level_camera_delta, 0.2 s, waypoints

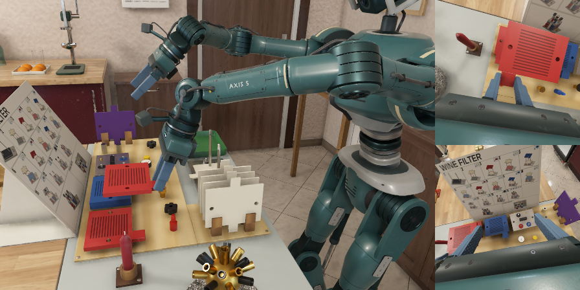R -210 253 911, -69 70 -16, -23 0 97, 110. L -119 392 667, -37 92 -10, -24 1 97, 29. Base. Camera 522, 1 41 91, 100 -2 0

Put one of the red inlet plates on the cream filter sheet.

R500500500 L541487546500500500471
